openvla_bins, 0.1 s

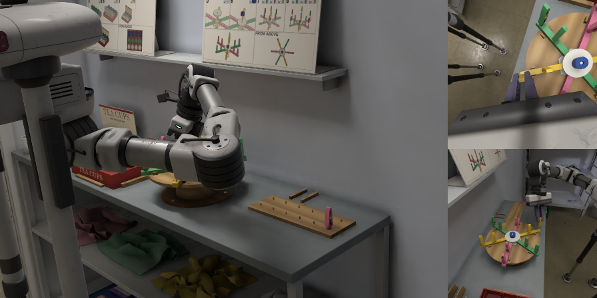R -127 19 1521, -30 86 41, 29 -32 90, 11. Base. Camera 642, -7 -95 -31

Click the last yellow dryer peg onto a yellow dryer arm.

127 129 128 128 128 128 0 128 128 128
